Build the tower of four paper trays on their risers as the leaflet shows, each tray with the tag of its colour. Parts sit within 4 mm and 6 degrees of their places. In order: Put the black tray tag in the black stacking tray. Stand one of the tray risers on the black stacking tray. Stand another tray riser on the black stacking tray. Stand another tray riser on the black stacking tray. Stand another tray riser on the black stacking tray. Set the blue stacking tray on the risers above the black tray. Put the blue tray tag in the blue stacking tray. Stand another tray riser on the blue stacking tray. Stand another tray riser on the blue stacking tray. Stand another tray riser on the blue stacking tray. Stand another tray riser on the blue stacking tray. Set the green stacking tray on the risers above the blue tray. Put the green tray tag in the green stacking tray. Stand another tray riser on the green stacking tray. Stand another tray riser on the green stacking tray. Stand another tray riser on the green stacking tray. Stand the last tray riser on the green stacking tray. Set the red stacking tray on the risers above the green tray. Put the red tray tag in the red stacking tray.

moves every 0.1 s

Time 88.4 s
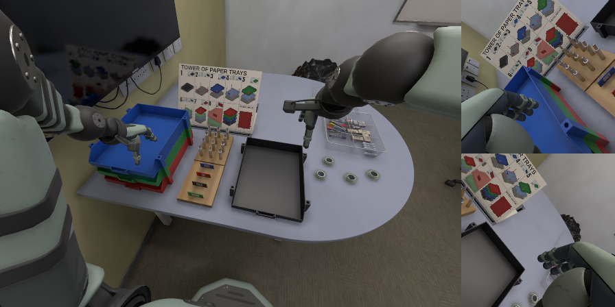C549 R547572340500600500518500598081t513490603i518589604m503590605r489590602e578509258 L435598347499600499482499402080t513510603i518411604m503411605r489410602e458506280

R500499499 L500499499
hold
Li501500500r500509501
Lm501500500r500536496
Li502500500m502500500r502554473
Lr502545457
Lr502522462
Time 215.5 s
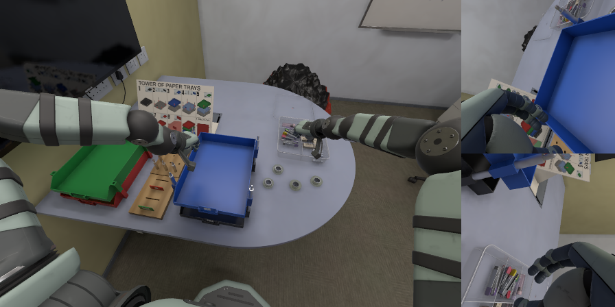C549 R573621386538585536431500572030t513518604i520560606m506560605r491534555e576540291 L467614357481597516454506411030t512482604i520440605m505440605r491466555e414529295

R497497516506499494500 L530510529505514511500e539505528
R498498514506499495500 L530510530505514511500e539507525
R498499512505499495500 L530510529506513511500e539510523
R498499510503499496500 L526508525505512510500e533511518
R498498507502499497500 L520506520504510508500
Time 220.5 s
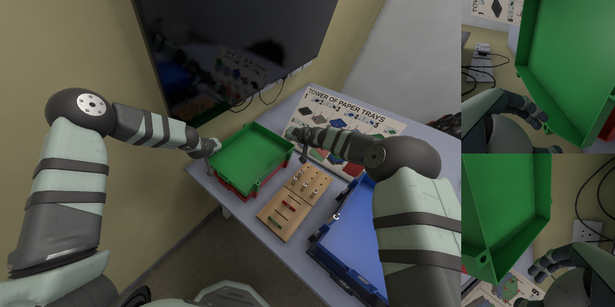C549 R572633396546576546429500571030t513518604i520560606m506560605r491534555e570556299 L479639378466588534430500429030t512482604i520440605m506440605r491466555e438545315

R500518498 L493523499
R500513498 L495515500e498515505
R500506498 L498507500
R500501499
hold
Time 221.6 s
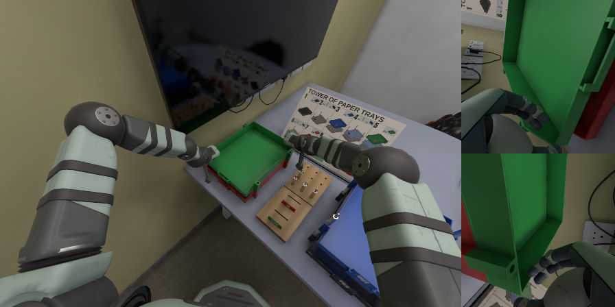C549 R572644396546577545430500571026t513520605i520557606m506558606r491534555e570564301 L476651379466588534429500429025t512480604i520443605m506442605r491466555e438553318

R500512499t500506500i500494500m500494500 L501512499500500499500t500496500i500505500m500504500
R499510498t500505500i500494500m500494500 L500510499i500505500m500504500
R499507498i500494500m500494500 L500508498t500497500i500506500m500504500
R500504498t500505500i500494500m500494500 L500505498t500497500i500506499m500504500
Rt499505500i500494500m500494500 L500502499t500497500i500506499m500504500
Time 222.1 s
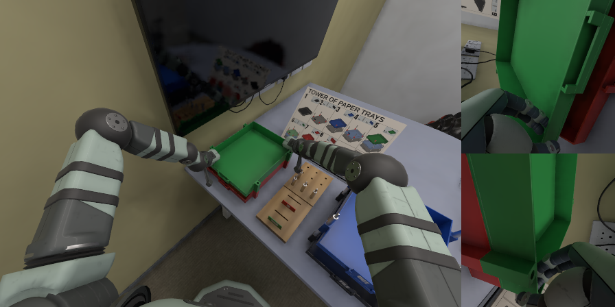C549 R572649396546577545430501571010t513526605i520549606m506549606r491534555e569568301 L477656378467588534429500429014t513476604i520451605m506448605r491466555e439556319

R500501498t499505500i500493500m500494500 L500501499t500496500i500505500m500504500
Rt500506499i500496499m500494499 Lt500496500m500505500
R501501498t500506500i500499499m500499499 L500501499t500496500i500500501m500505500
R501501498t500502499i499498499m499498499 Lt500496500i500499499m500505500
Rt502515494i498491497m499492496r500500499 Lt500496500i500499499m500505500
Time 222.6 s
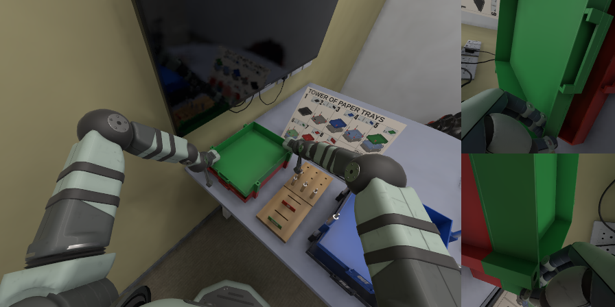C549 R572650396546577545430500571000t512532605i520545606m506545606r491534555e569569301 L477657379467588534429501429004t513470604i520454606m506454605r491466555e439557320

R500500499501500500500t504527486i495483493m498485492r500500497 Lt500496500m499500500
R501499499504500501500t506535478i494479490m498481488 L500499499503499501500t500496500
R501498498507500501500i493481490 L500497498507499502500t500494498i499502499m499505498
R501496497511499502500t505535478r500500498 L500496498511499502500t502481492i498509497m499513494r500500498
R501491497514499502500r500500498 L501492497514499502500t504470483i497515493m498520489
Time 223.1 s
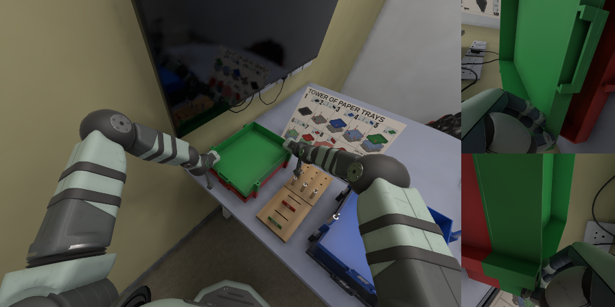C549 R572649396544573552430492571000t512533604i521542605m505543605r491534552e571568300 L477656378464584541430505429000t513466604i519455604m505455606r491466555e440557319

R504479496510499502500r500500498 L505480494510498502500t505468479i497516492m498521486r500500497
R509468495504498501500 L509468490504498501500t505468480m498521486e499485496
R515460494501497500500r500501498 L517461484501497500500r500500498
R520460492500496499500e518475490 L523459478500496500500m497521486r500500498
R525459492500495500500e519476488 L528459475500495500500r500500498
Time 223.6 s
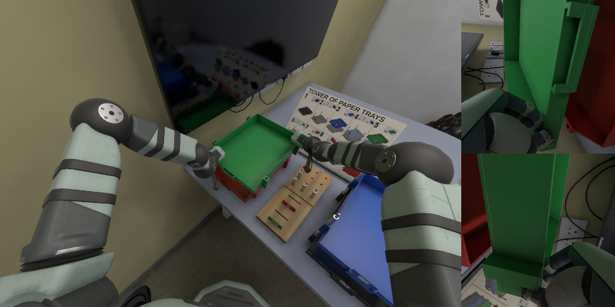C549 R577634394541569560427486566000t512534604i521542605m505543605r491535549e578556297 L483641373461579547433511427000t513465603i519456604m506455606r491466552e443549317

R526461491500495500500r500501498e519479487 L530461474500494500500
R525461491501495500500e517481486 L530461474500494500500r500500498
R524461491501494500500 L529461474500494501500
R523460491500494500500 L529461474500494501500
R523461491500495500500 L529462475500494500500r500499498e540471478
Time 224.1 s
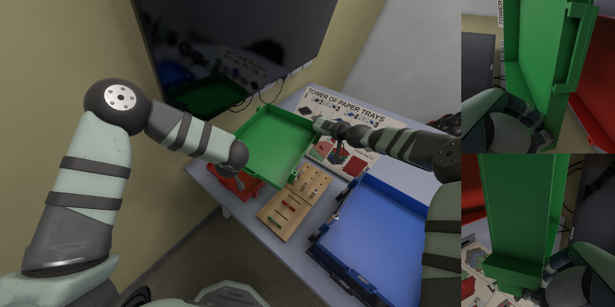C549 R590613390534569564420485558000t512534604i521542605m505543605r491536547e586544289 L499621360457579543440510420000t513465603i519456604m506456606r491466549e458538312

R520465492500496500500 L526466477500495500500e539467471
R517471492501496499500 L522471480500496500500e534471469
R511478494501497499500 L515479485500497500500e525480474
R506485497 L509486491500497500500r500499499e515489484
R501492499 L503493496e507497494
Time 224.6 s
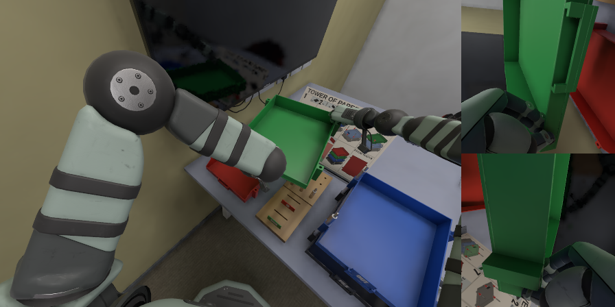C549 R598601388530569566417485554000t512534604i521542605m505543605r491536547e590540284 L508608352454579540446511417000t513465603i519456604m506456606r491465547e473525299

R499497499
hold
hold
L499498498
hold
